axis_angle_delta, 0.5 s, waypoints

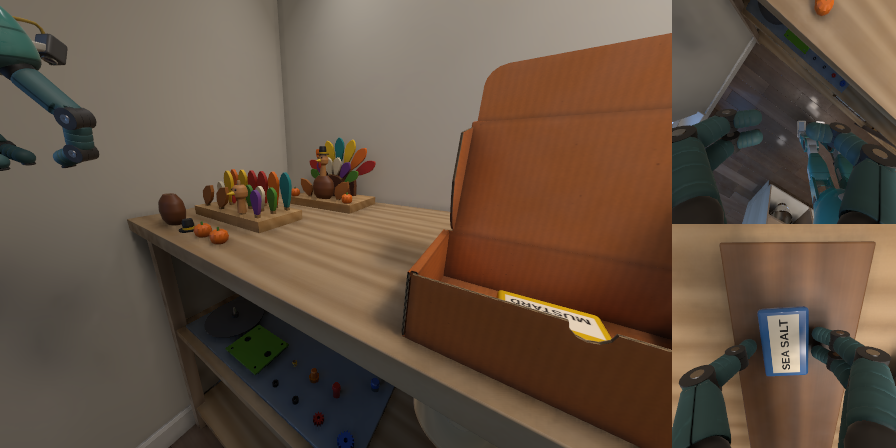R 503 -615 931, 9 -5 -99, -54 -84 -1, 61, tips 0 -40 146, 12 39 147, -12 39 147. L 454 319 1067, 18 0 -98, 0 -100 0, 42, tips 0 30 129, 12 -29 130, -12 -29 130. Base. Head 0 17. Camera 201 0 1080, 96 0 -30, 0 -100 0

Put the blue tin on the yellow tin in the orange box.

right position: 0.0 0.0 0.0; gripper: 3.4; thumb: 0.0 0.8 0.0; index: 0.0 -0.7 0.0; middle: 0.0 -0.7 0.0
left position: 0.0 0.0 0.0; gripper: 4.3; thumb: 0.0 0.0 0.0; index: 0.0 0.0 0.0; middle: 0.0 -0.1 0.0
base: 0.0 0.0 0.0
head: 0.2 0.1
